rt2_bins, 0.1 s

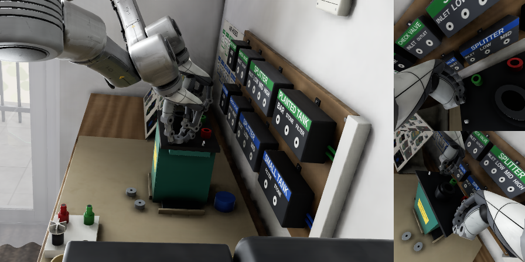R 639 -93 221, -1 -1 -100, 84 54 -2, 19, tips 16 33 134, 25 68 135, 7 69 135, -11 44 63. L 704 98 222, 0 1 -100, -98 -21 0, 19, tips 16 -33 133, 26 -68 135, 6 -68 135, -11 -44 63. Base. Camera 516 -941 623, 18 90 -40, 98 -13 14

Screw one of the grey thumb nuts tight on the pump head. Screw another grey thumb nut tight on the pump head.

0 128 128 128 127 129 87 244 128 128 128 128 128 128 128 128 128 128 128 128 128 128 128 127 129 86 247 128 128 128 128 128 128 128 128 128 128 128 128 128 128 128
